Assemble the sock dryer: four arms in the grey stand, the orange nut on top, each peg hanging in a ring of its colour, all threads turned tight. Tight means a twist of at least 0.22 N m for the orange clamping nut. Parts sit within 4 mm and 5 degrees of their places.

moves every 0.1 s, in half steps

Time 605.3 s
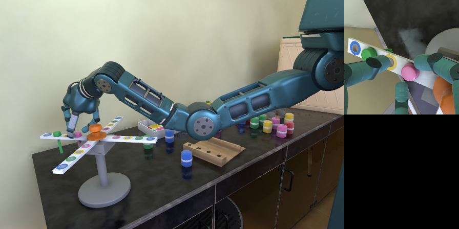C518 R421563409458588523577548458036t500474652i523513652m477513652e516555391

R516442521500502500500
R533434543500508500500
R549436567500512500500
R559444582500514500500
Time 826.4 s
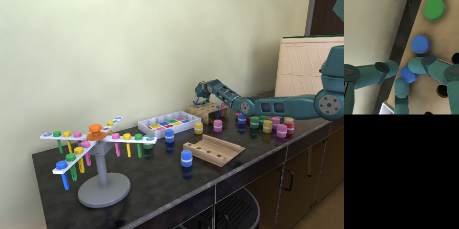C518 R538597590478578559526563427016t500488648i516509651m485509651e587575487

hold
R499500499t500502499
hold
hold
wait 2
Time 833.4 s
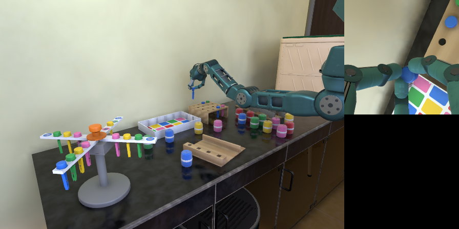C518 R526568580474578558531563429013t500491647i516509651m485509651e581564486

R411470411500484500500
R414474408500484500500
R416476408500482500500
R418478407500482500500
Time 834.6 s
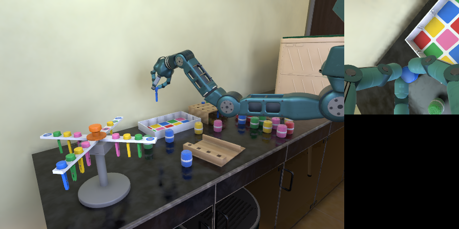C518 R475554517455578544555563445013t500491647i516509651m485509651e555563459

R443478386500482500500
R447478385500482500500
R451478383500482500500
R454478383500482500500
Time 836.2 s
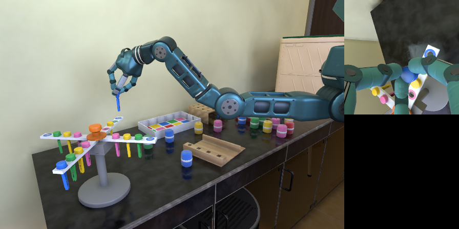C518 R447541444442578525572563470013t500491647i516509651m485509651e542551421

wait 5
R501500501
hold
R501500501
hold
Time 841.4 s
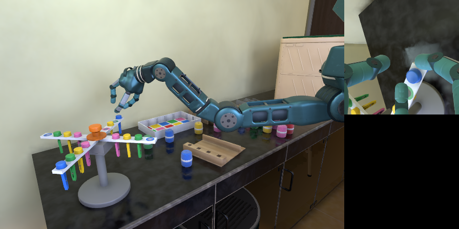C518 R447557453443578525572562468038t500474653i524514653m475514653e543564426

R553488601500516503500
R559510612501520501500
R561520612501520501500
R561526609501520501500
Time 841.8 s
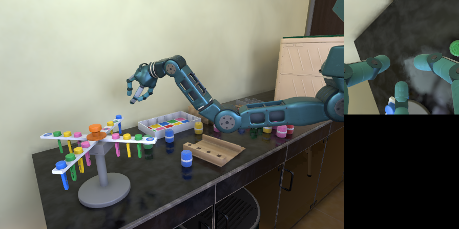C518 R459557475445577533566564460036t500474653i523513653m477513652e547571437

R561526609501520501500
R563526608501520501500
R564526606501520501500
R566526605501522501500
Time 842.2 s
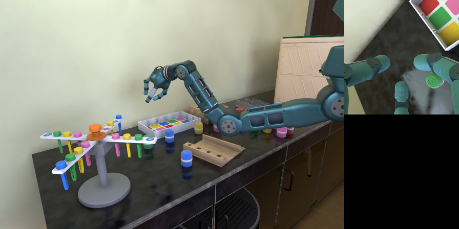C518 R473562498450576541559565452036t500474653i523513653m477513652e553579448

R568526605501522501500
R570526606504520501500
R571524605504520501500
R571526602501522501500
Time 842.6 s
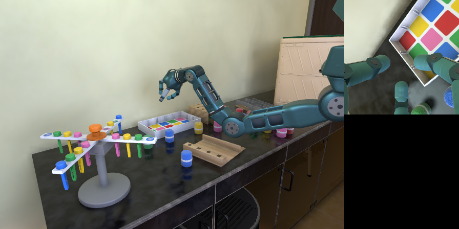C518 R488568520456575550550567445036t500474653i523513653m477513652e561585457

R573524601501522501500
R575526598501520501500
R578524598503520503500
R578526598504520501500
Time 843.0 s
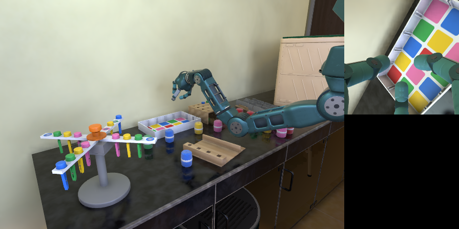C518 R505573541462573557540568438036t500474653i523513653m478513652e569589466

R579526596503520500500
R581526595503520500500
R582526593503520503500
R582526593503520503500
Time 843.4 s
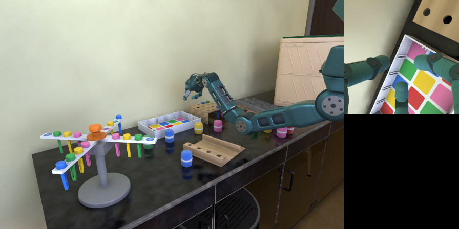C518 R523579561471572563530569435036t500474653i523513653m478513652e578591474

R584526592503520500500
R578524586503518500500
R569522575503516500500
R555516558501512501500
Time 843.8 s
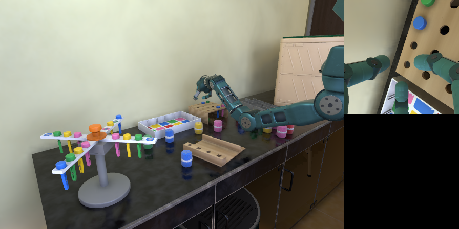C518 R540584579479571567521570432036t500474653i523513653m478513652e586589480

R542512543500510500500
R529508531
R520508522501504499500
R514506517503504500500
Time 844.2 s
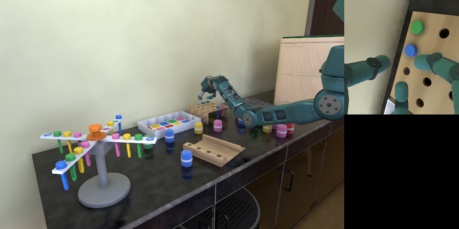C518 R547586586482571568518570431036t500474653i523513653m478513652e589588483

R510502513
R507500507500502500500
hold
hold
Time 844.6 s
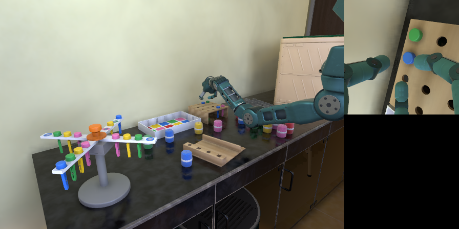C518 R549587588483571569517571431036t500474653i523513653m478513652e590587484

hold
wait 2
R497500497
hold
R497500497
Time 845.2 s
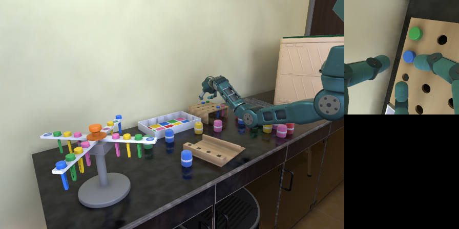C518 R548587587483571569517571431036t500474653i523513653m478513652e590587483

hold
hold
R496510516
R492522531
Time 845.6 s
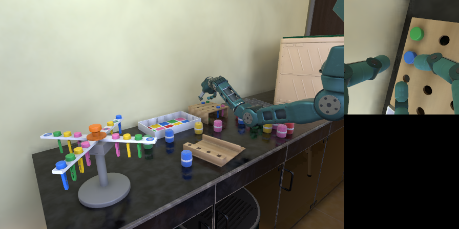C518 R547588589483571569517571431036t500474653i523513653m478513652e589586484

R491526541
R492524540
R493524524
R496526510
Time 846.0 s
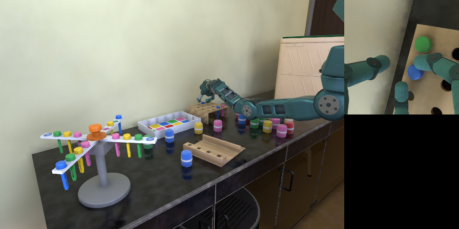C518 R546593596483571569517571431036t500474653i523513653m478513652e589579487

R497524503
R499518501
R500512500
hold
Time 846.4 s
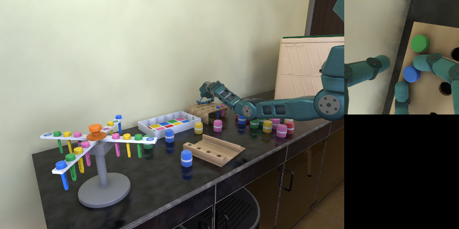C518 R546596596483570569517571432035t500474653i522513652m478513652e589579487

hold
Rt500503500i498499500m502499500
Rt500509500i493496500m507496500
Rt500511500i490494500m510494500
Rt500503499i496498499m504498499
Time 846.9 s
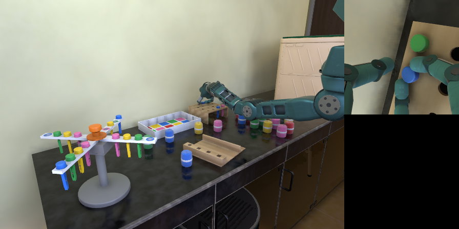C518 R546596596483571569517571432021t500482653i517510653m483510652e589579487

Rt500505496i492495495m508495495
Rt500508494i486492491m513492491
Rt500509496i485491492m514492492
hold
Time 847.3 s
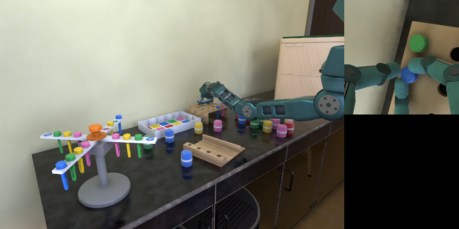C518 R546597596484571569517571431014t500491647i516509651m484509651e589579487

hold
hold
hold
hold
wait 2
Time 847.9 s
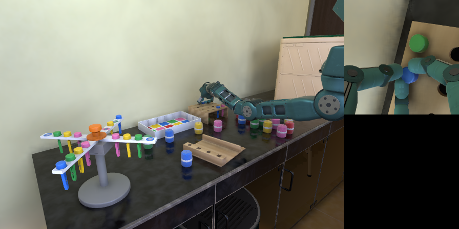C518 R546597596483571569517571431013t500493647i516509651m484509651e589579487

hold
hold
hold
Ri486492492
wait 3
R503500500
hold
hold
R500500500
hold
hold
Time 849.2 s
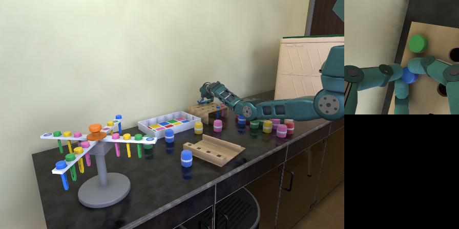C518 R546597596483571569517571431013t500493647i516509651m484509651e589580487

hold
hold
hold
hold
hold
hold
hold
hold
hold
hold
R499500499
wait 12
R500498500
R500496500
R500492500
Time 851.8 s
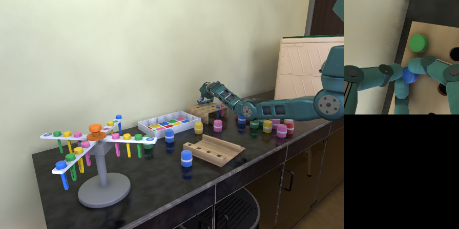C518 R546596596483571569517571431013t500493647i516509651m484509651e589580487

R500490500
R500488500
R501490501
R501490501
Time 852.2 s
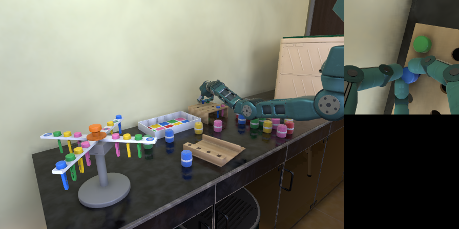C518 R546594596483571569517571431013t500493647i516509651m484509651e589579487

R501492501
R500488500
R500478500
R500464500
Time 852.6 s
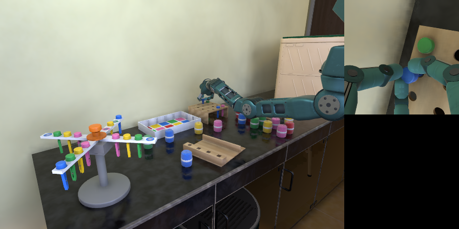C518 R546591596484571569517571431013t500493647i516509651m484509651e589577487

R500452500
R501450499
R501468499
hold
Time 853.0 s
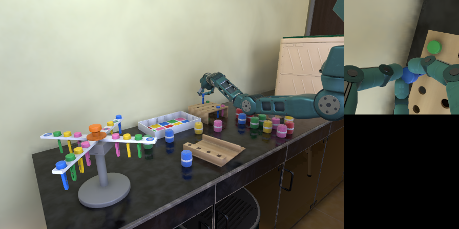C518 R546582596483571569517571431013t500493647i516509651m484509651e588574488

hold
hold
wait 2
R497480500
R496458496
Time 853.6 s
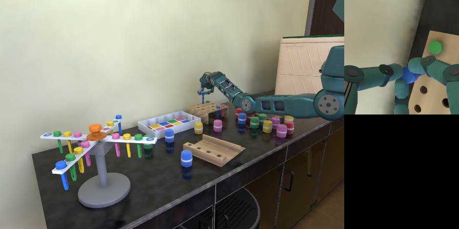C518 R546580596483571569517571431013t500493647i516509651m484509651e588573488

R490444476500498500500
R482444452
R467452421500496500500
R459464399500496500500
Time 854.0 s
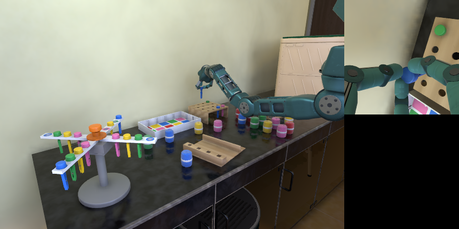C518 R541569584482570569518571432013t500493647i516509651m484509651e585575486

R454474383500494500500
R453478379
R454482381499496499500
R453482382499496499500
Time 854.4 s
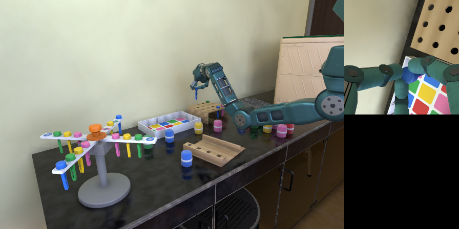C518 R531565559479570568521571433013t500493647i516509651m484509651e577585476

R454482383499496499500
R454482381499496499500
R454482381499496499500
R453482379499496501500
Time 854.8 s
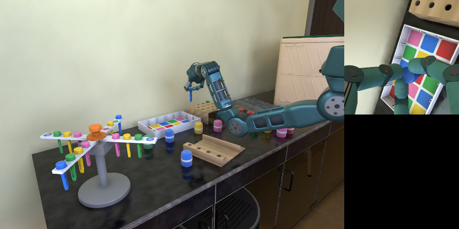C518 R520561535477570567523571434012t500493647i516509651m484509651e567588464

R455482379499494501500
R455482379499494499500
R458482379499494499500
R458482379500494500500
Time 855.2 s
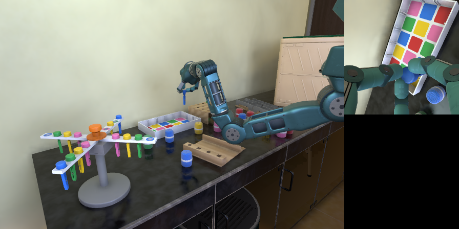C518 R510557509474570566526571434012t500493647i516509651m484509651e558588449

R461482379500492500500
R461482379499492499500
R464482379499492499500
R465482378500490500500
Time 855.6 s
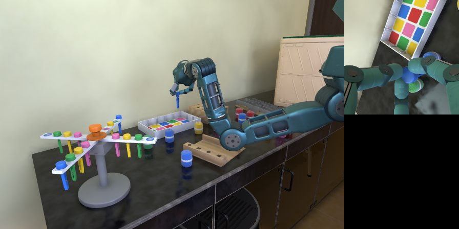C518 R502553484470571564530571436012t500493647i516509651m484509651e551586432

R465482378500490500500
R468482378500490500500
R468482378500488500500
R471482377499488499500
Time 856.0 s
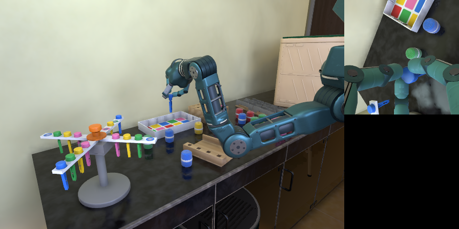C518 R494550458465570562535571439012t500493647i516509651m484509651e547582414

R472482376499488499500
R472482376500488500500
R474482377500488500500
R475482376499486501500
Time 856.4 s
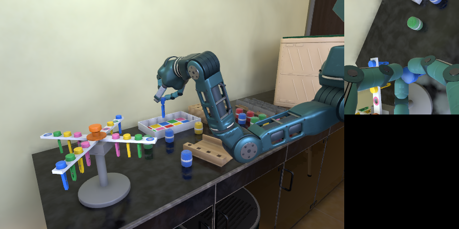C518 R488546432460571559540571442012t500493647i516509651m484509651e547577397

R477482375499486501500
R477484377500486500500
R478486384500486500500
R480488397500486500500
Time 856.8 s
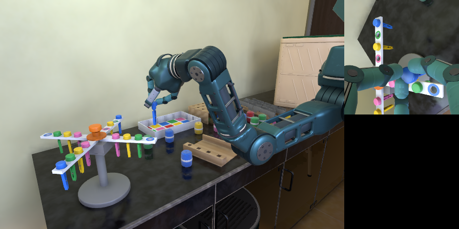C518 R482543406455570554546571446012t500493647i516509651m484509651e550570382

R486492420500490500500
R490494441499492501500
R492496459499494501500
R494496469
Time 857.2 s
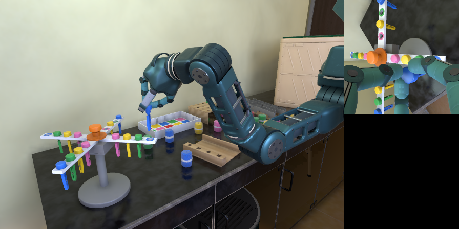C518 R479541394452570552548571449012t500493647i516509651m484509651e553565375

R495498479500498500500
R497498483500496500500
hold
R500500497
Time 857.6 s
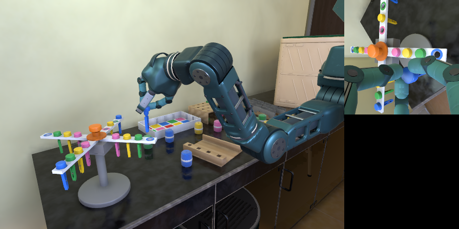C518 R479541391451570551549571449012t500493647i516509651m484509651e553563374

hold
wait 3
R503500503
hold
hold
